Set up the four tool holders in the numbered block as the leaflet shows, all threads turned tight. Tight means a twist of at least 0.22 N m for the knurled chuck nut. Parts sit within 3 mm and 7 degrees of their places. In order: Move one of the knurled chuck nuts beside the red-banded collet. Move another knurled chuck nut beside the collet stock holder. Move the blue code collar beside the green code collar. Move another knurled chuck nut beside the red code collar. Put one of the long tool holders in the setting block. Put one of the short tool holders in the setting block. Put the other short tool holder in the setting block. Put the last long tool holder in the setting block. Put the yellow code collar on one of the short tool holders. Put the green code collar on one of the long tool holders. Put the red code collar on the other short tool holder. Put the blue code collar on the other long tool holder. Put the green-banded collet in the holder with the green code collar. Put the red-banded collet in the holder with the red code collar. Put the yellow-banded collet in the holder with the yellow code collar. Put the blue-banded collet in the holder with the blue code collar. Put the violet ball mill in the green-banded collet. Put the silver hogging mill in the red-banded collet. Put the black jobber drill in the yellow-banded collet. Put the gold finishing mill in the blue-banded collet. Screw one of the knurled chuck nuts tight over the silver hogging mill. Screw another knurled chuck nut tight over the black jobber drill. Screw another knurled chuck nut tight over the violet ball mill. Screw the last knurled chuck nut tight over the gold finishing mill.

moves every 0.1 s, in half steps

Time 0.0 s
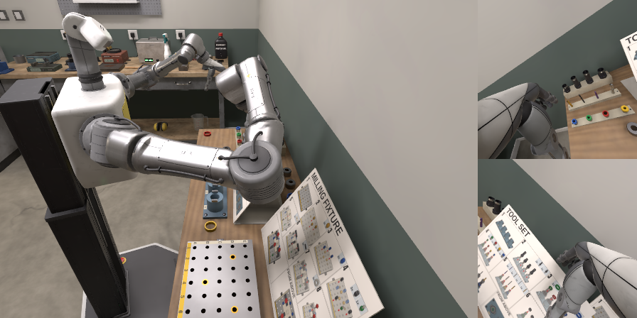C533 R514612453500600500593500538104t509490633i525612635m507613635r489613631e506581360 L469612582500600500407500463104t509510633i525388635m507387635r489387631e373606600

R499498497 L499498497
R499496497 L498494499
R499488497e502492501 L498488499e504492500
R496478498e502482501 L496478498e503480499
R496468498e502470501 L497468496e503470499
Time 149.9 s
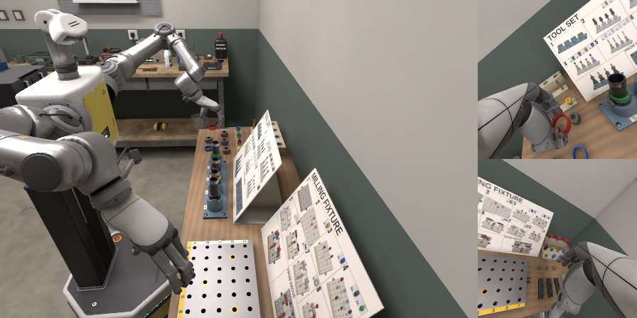C533 R461611330500600500587500450104t509490633i525612635m507613635r489613631e356536336 L463645542500600500401500490035t514475634i525423635m507424636r489429631e403558613

L520464398t500489498e595478432
L520468396t500489498e592482427
L520474396t500490498e589488420
L519480396t500490498e584490413
L515488395t500490498
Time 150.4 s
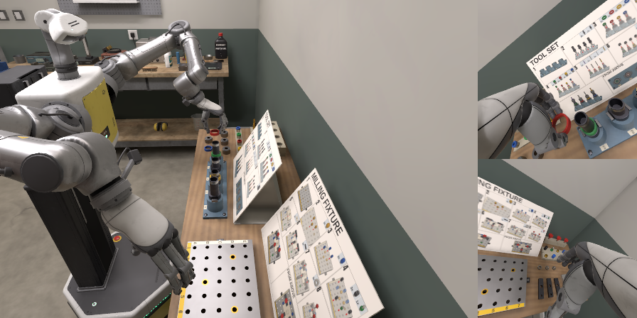C533 R461611329500600500587500450104t509490633i525612635m507613635r489613631e355536336 L468639517500600500401500489035t514475634i525423635m507424636r489429631e426553593

L513496395t500490498
L511506394t500490498
L508522400t500490498
L506536410t500490498
L501544437t500490498
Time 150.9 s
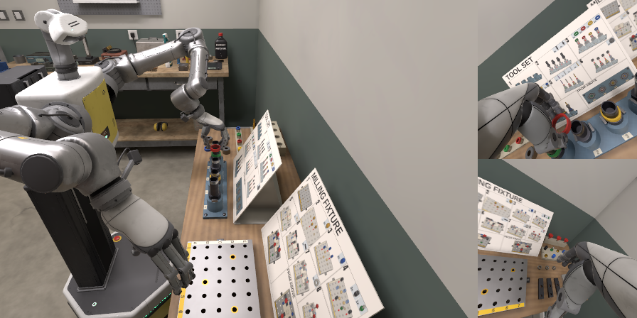C533 R461611329500600500587500450104t509490633i525612635m507613635r489613631e355536336 L471644488500600500401500490035t514475634i525423635m507424636r489429631e444557567

L498544465t500490498
L496528487t500490498
Lt500490498
Lt500490498
L498498502t500490498
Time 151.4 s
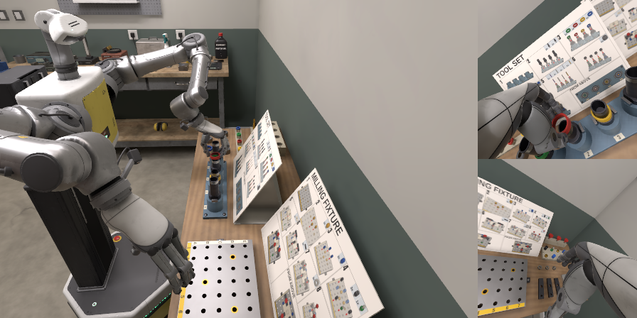C533 R461611330500600500587500450104t509490633i525612635m507613635r489613631e355536336 L471649485500600500401500490035t514475634i525423635m507424636r489429631e447562562

L498500502t500490498
L497510504t500490498
L497520504t500490498
L497524504t500490498
L497526504t500490498
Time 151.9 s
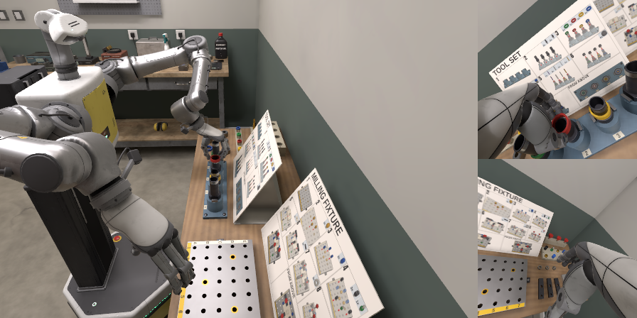C533 R461611329500600500587500450104t509490633i525612635m507613635r489613631e355536336 L471653485500600500401500490035t514475634i525423635m507424636r489429631e448565561

L498532502t500490498
L498538502t500490498
L498528502t500490498
L498514502t500490498
L498504502t500490498
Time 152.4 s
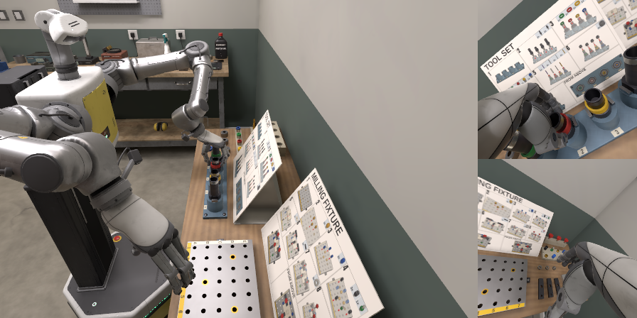C533 R461611329500600500587500450104t509490633i525612635m507613635r489613631e355536336 L471660485500600500401500490035t514475634i525423635m507424636r489429631e449570560

Lt500490498
Lt500490498
Lt500490498
Lt500490498
Lt500490498
L497498504t500490498
Lt500490498
Lt500490498
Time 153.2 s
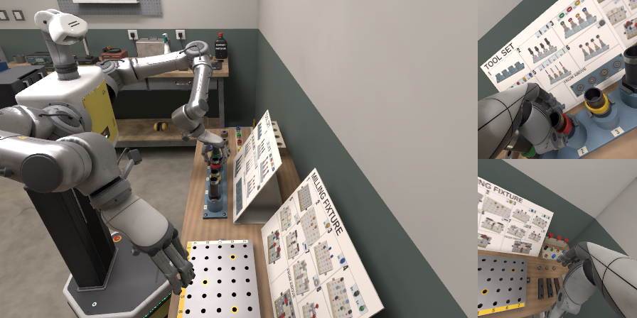C533 R461611329500600500587500450104t509490633i525612635m507613635r489613631e355536336 L471660485500600500401500490035t514475634i525423635m507424636r489429631e449570560

Lt500490498
Lt500490498
Lt500490498
Lt500495499i499503499m500502499
L498498502500498500500t500501500i500501500m500501500
Li500499500m500499500r500499500
hold
Lt500501500i500499500m500498500r500498500
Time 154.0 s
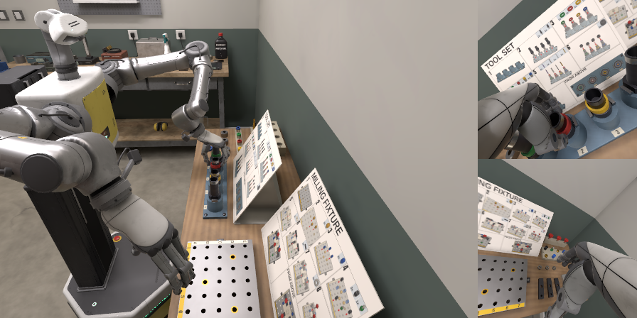C533 R461611329500600500587500450104t509490633i525612635m507613635r489613631e355536336 L471660485500600500401500489039t514477634i525422636m507423636r489428631e449570560

Li500498500r500498500
Lt499505500i500495500m500495500r500494500
L498494502t499507500i500492500m500492500r500488500
L498478502t498510500i500490500m500490500r500486500
L498456502t499508500i500492500m500491500r500487500
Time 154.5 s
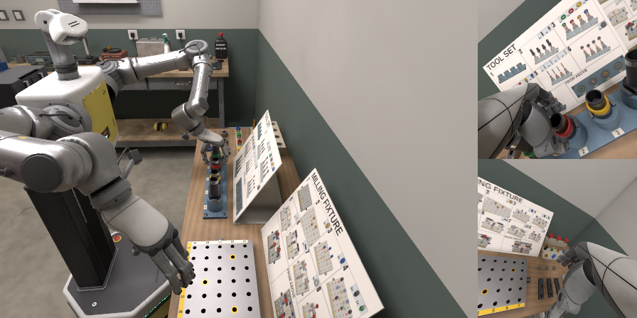C533 R461611329500600500587500450104t509490633i525612635m507613635r489613631e355536336 L471657485500600500401500489057t513486634i525412636m507413636r489414632e449569561

L498438510
L498432520e479448525
L496440546
L495454576
L492474602
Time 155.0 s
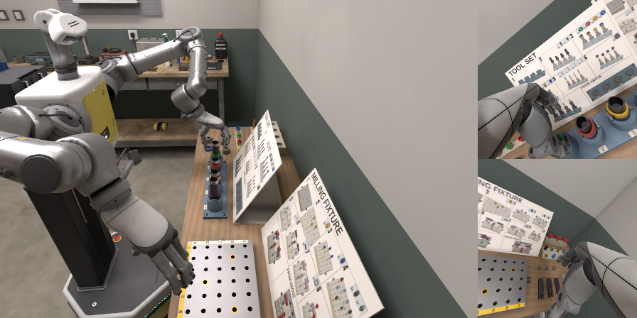C533 R461611329500600500587500450104t509490633i525612635m507613635r489613631e355536336 L471643497500600500401500489064t512489634i525409636m507409636r489409631e442557571

L488492614
L484506615
L480518612
L473528609
L469536606e423512578
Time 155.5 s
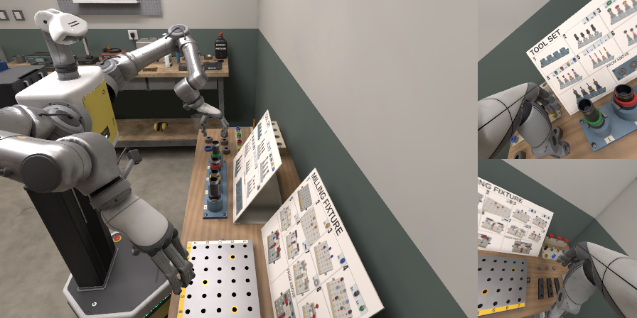C533 R461611329500600500587500450104t509490633i525612635m507613635r489613631e355536336 L466647526500600500401500489064t512489634i525409636m507409636r489409631e423558598

L466546602e425516570
L463554595e428524562
L462564587e435532556
L462576577e450538542
L468576557e471540525
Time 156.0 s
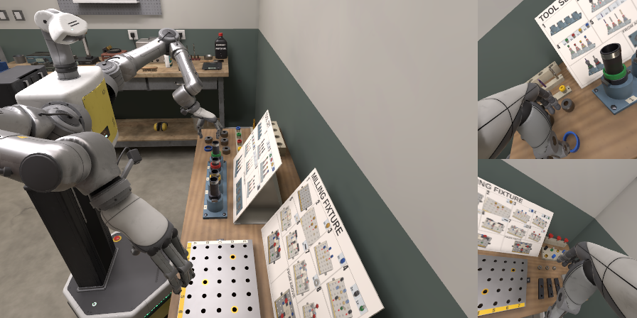C533 R461611330500600500587500450104t509490633i525612635m507613635r489613631e355536336 L458664549500600500401500489064t512489634i525409636m507409636r489409631e406565614

L478566533
L489546514
L495522503
hold
hold
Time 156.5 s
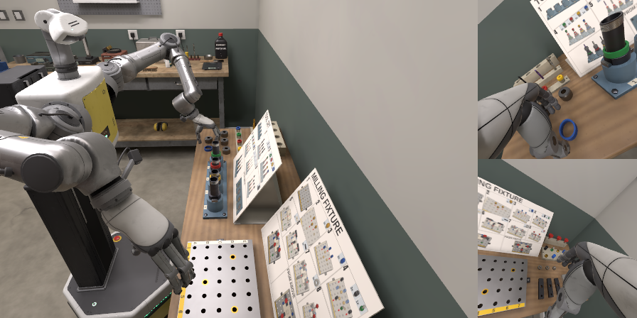C533 R461611329500600500587500450104t509490633i525612635m507613635r489613631e356536336 L456672551500600500401500489064t512489634i525409636m507409636r489409631e405571615

hold
L498514502t501495500i500503500m500504500r500503500
L496532501t501492500i500507500m500507500r500507500
L496538501t502489500i500510500m500510500r500510500
L498532502t502489500i500511500m500511499r500511500
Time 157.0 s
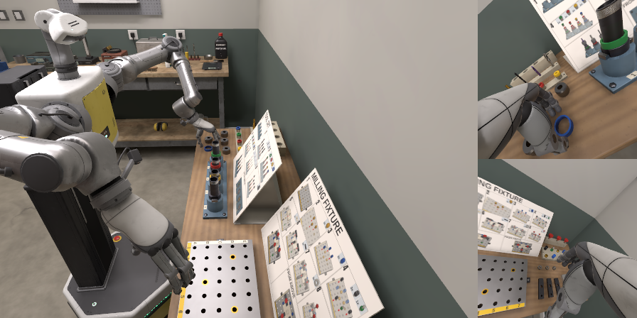C533 R461611330500600500587500450104t509490633i525612635m507613635r489613631e356536336 L456678551500600500401500489046t514480634i525417636m507417636r489417632e406575615

L500520502t502490500i500511500m500511499r500511500
L498510500t501491500i500506500m500506500r500506500
L498504500t500501500i499501500m499500500r500505500
Lt500497499i499503499
Lt500492498i499505499m500502499
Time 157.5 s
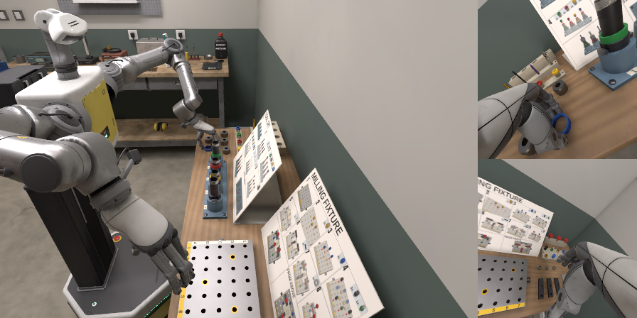C533 R461611329500600500587500450104t509490633i525612635m507613635r489613631e356536336 L456680551500600500401500489037t514476634i525423636m506422635r489427632e407577615

Lt501489497i499506498
L498494502t500490498
L498470498500502500500t500489498i499508499m500504499r500502500
L499438492t500490498
L502412478500504500500t500490498e491438496
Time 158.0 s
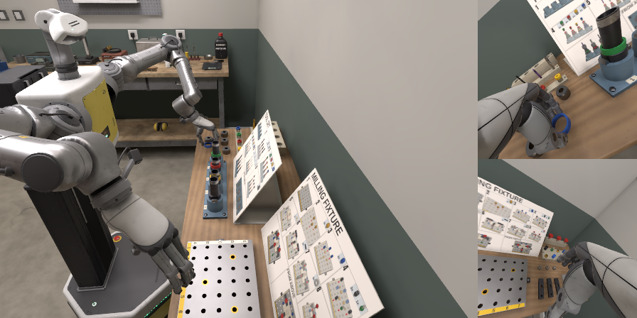C533 R461611330500600500587500450104t509490633i525612635m507613635r489613631e356536336 L456672550500600500401500490035t514475634i525423636m506423635r489429632e406573615

L505400460500506500500t500490498
L510402441500508500500t500490498
L513410427500506500500t500490498
L515420417500506500500t500490498
L516430409500506500500t500490498e563460444
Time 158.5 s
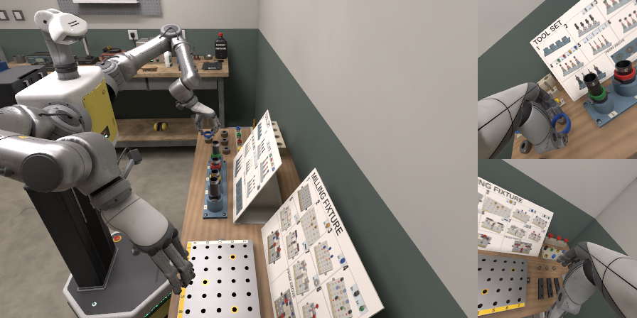C533 R461611329500600500587500450104t509490633i525612635m507613635r489613631e356536336 L459648532501600500400501496035t514475634i525423636m506423635r489429632e412559608

L517440404498508502500t500490498e567462431
L516448397498508502500t500490498
L517454395500506500500t500490498
L517460393500506498500t500490498
L517468391498508500500t500490498
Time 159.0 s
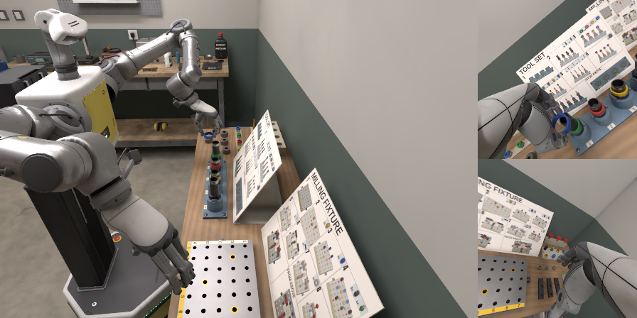C533 R461611329500600500587500450104t509490633i525612635m507613635r489613631e355536336 L464636504500600501400500502035t514475634i525423636m506423635r489429632e430551587

L518474389498508500500t500490498e560488403
L518480389498506500500t500490498e555490398
L518484389500506498500t500490498
L518490389498508498500t500490498i500508498
L516496387498508500500t500490498
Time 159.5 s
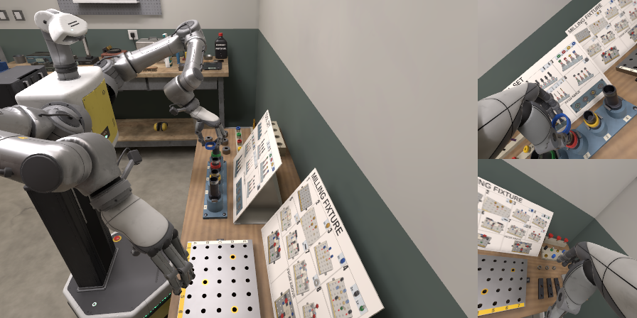C533 R461611329500600500587500450104t509490633i525612635m507613635r489613631e355536336 L468632474500600500400500508035t514475634i525424636m506423635r489429632e443549561

L518504387498506500500t500490498
L518508389498506498500t500489498
L517516391498506498500t500489498i499507499
L516524397498506498500t500489498
L512534421498506500500t500489498
